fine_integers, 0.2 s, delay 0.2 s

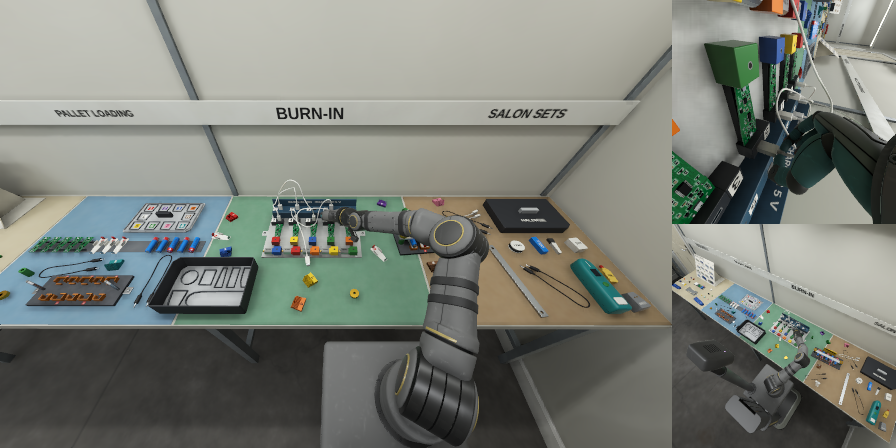R 647 179 58, 78 -3 -62, 8 100 5, 1, tips 14 28 90, 16 45 90, 6 38 53. Base. Head 0 48. Camera 15 158 699, 67 0 -74, 0 -100 0
64670,17874,5788,1193,22379,137,102,1447,2787,9047,1592,4525,8973,573,3773,5274,0,0,0,0,8392

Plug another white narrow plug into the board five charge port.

64706,17854,6106,1135,22454,71,1707,1354,1894,9026,1385,6091,9137,475,3748,6125,2,11,1,-6,8393
